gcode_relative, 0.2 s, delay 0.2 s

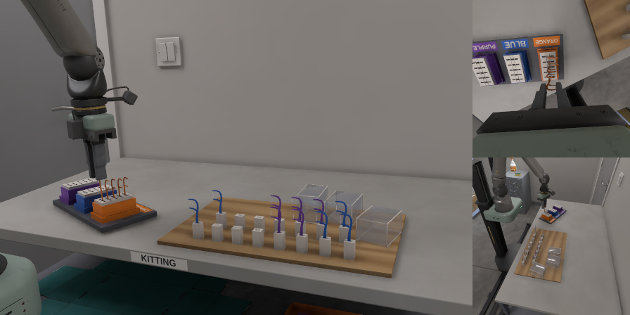R 393 16 116, -1 -2 -100, -41 -91 2, 19. Base. Camera -343 -639 359, 88 41 -23, 41 -91 -5

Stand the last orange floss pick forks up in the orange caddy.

G91 G1 X-0.1 Y0.4 Z-5.0 A0.0 B0.0 C0.0 S16.9
